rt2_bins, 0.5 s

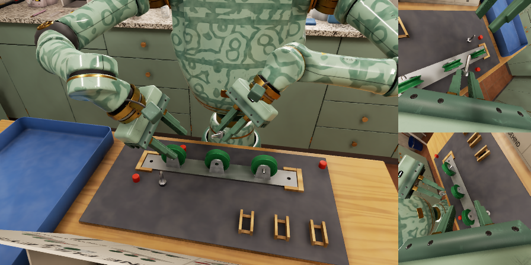R 471 -84 145, -28 51 -81, 88 -20 -43, 44. L 376 7 107, 26 -60 -76, -59 -72 36, 16. Base. Camera 894 58 522, -76 -16 -62, -19 98 -2

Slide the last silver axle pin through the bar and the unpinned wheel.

0 130 107 104 102 84 120 152 104 124 109 156 167 187 254 128 128 128
